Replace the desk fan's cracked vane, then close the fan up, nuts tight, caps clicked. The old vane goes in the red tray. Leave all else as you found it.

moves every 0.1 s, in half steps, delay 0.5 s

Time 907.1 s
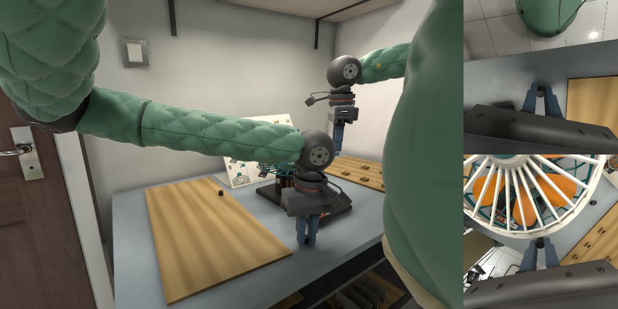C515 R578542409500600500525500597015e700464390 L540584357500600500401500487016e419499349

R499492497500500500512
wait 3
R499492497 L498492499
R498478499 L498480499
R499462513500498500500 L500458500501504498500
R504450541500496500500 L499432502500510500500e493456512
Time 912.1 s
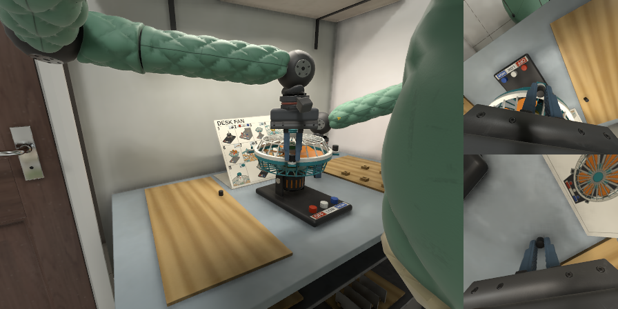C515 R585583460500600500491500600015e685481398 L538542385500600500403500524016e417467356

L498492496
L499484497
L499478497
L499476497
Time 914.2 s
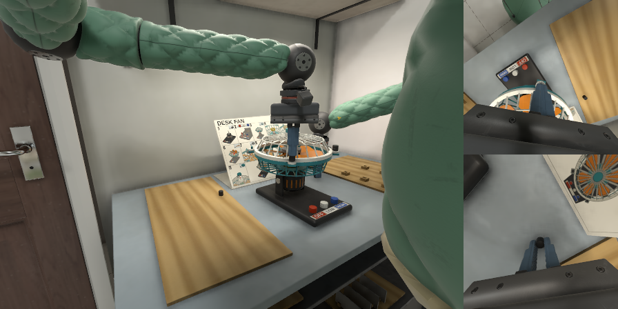C515 R585583459500600500491500600015e685481398 L538539385500600500403500525000e417465356

L499520497
L499508497e502506501
L499498497500500500526e502500501
L499496497e502500501
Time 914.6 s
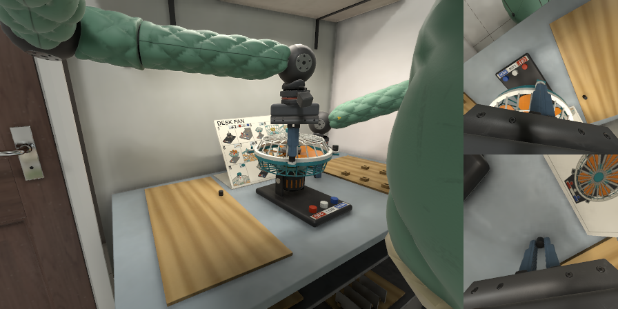C515 R585583459500600500491500600015e684481398 L538539385500600501403500525000e417466356

L499496497501500498500e498500499
hold
L499496495
L499504495
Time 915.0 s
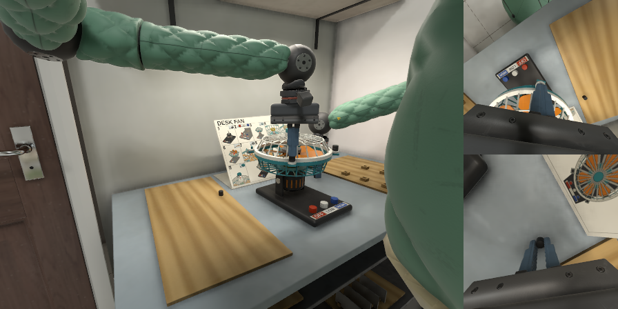C515 R585584460500600500491500600015e685481398 L538539385500600499403500525000e417465356

L498512496
L498514499
L498514499
L499508497
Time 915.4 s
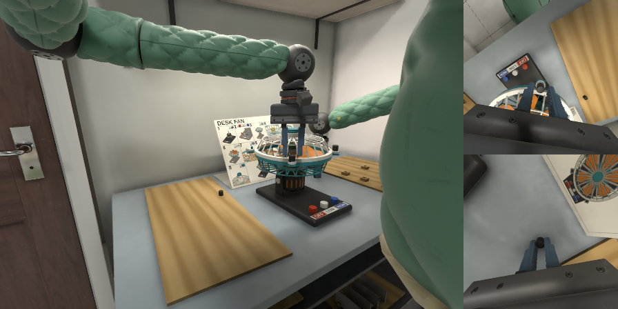C515 R585584460500600500491500600015e685481398 L538539385501600500403501525026e417465356

hold
hold
L499496497500500500474
hold
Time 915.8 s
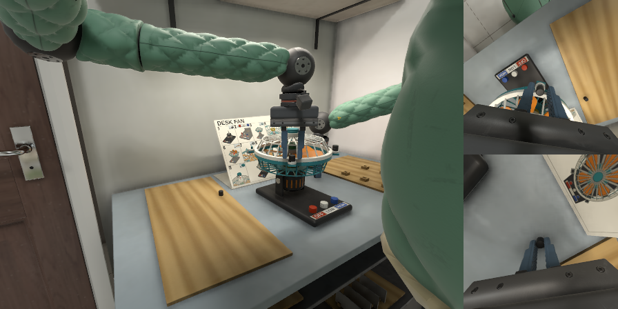C515 R585583459500600500491500600015e685481398 L538541385500600500403501525026e417466356

L499498497
hold
hold
hold
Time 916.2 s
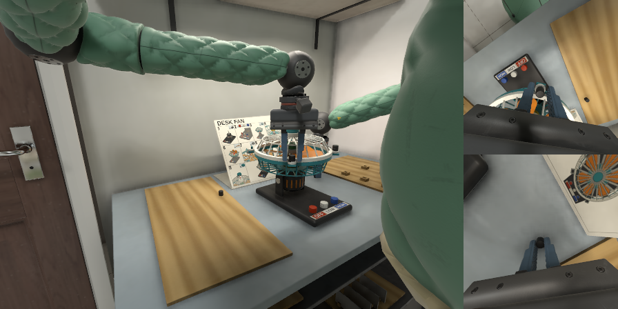C515 R585583459500600500491500600015e685481398 L538542385500600500403501525026e417467356

L499498497
L499494497
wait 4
L499492497502500501512
hold
hold
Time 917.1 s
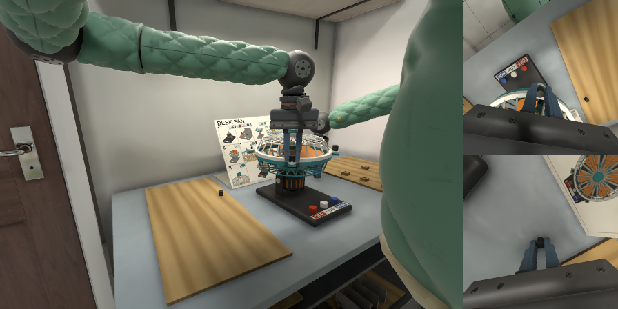C515 R585583460500600500491500600015e685481398 L538542385500600499403501525016e417467356

hold
R499490497 L498492496
R498476499500498500500 L498480499
R497452498500486500500e493482508 L487462506500496500500
R493422496500466500500e498466508 L468444519500492500500
R484396491500448500500e498460508 L441444538501484498504
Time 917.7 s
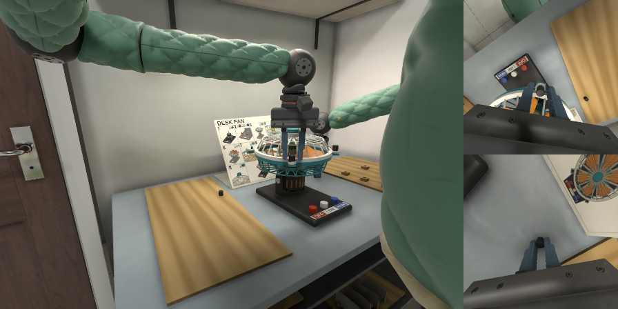C515 R585583459500600500491500600015e685481398 L538541385500600500403500525028e417466356

R472378489500432500500e491456511 L416460558501474498500
R459376483500426500500e481452517 L400486569500468500500
R446380481500424500500 L394506575500466500500
R434392478498424499500 L400524574500466500500e470512469
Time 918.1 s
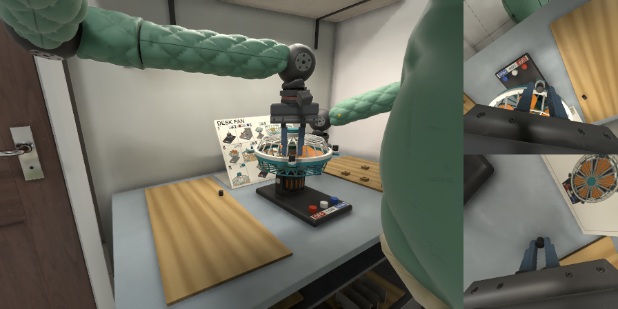C515 R584579460500600500487500599015e686478398 L537537386500600500403500524028e416464355

R421400473498422499500e444466533 L404542571500466500500
R416422470500432500500e435468537 L412560565502466501500e482538478
R412448468500446500500 L419574557502466501500e490550485
R433488473500464500500 L434600543502466501500e498562492
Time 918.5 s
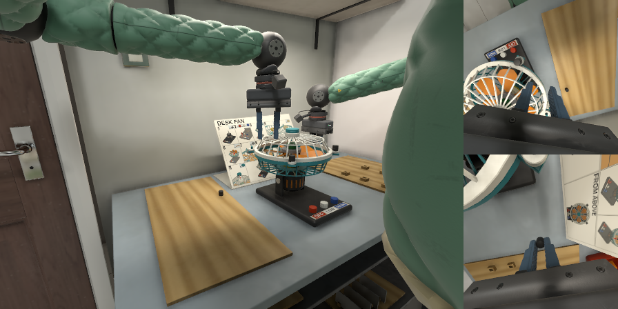C515 R579555458500600501443499582015e687467399 L521530397500600500400500507032e406459346

R464510486500484500500 L447606536502466501500e507560500
R490518494 L465614524502468501500e515562506
R501510498 L484602512502474501500e518562508
L494582503502482501500e519550511
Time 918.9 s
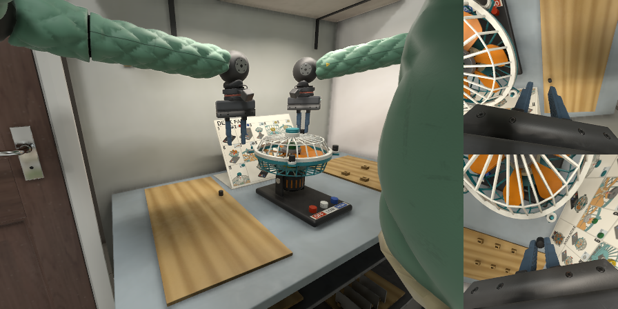C515 R561533452500600500407500536015e676457406 L498541415501600500402500478032e398465338

L498552499
L499526497
L502510497500500500500
hold
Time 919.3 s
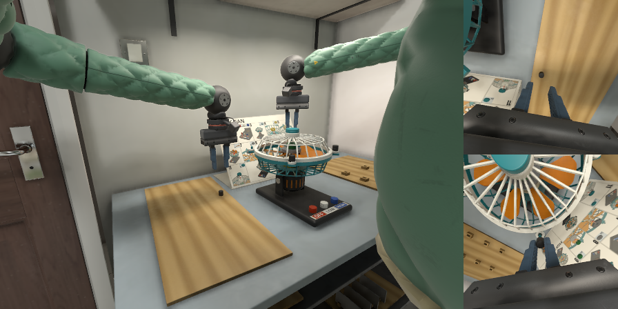C515 R554535449500600500403500525015e672458407 L488561422500600500409500458032e399474337

hold
hold
hold
hold
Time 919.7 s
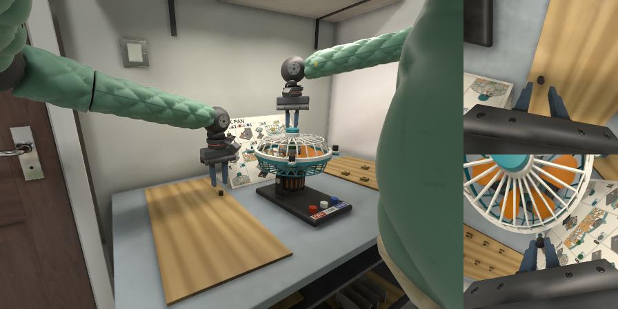C515 R554535449500600500403500525015e672458407 L486574422500600500413500450032e400481337

R500496496
hold
hold
hold
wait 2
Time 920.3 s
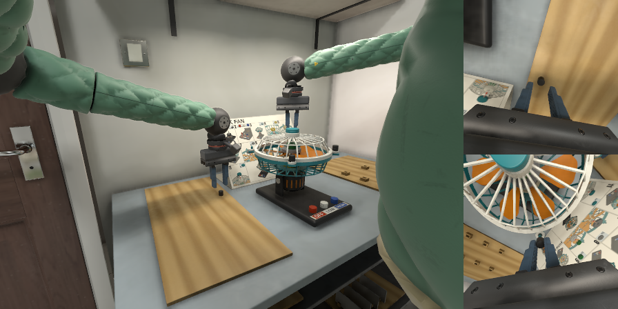C515 R554535449500600500403500525015e672458407 L487574422500600500413500450032e400481338

hold
R501508498 L499506497
R502520501 L499516497500498500500
R500524500 L498524499
R498520499 L500524500
R499518497 L499524497
R500514496 L500518496
R500514496 L499508497
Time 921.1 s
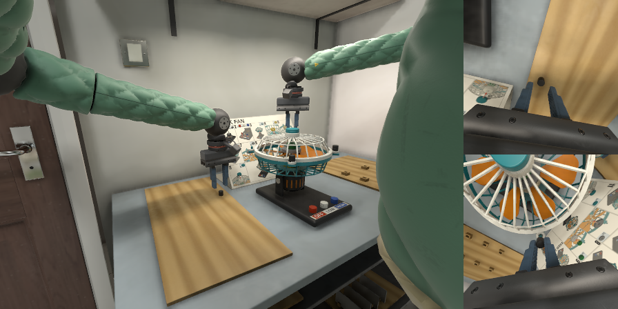C515 R554537449500600500403500525015e672459407 L487576422500600500413500450032e400481338

hold
hold
L500498500500500500469
hold
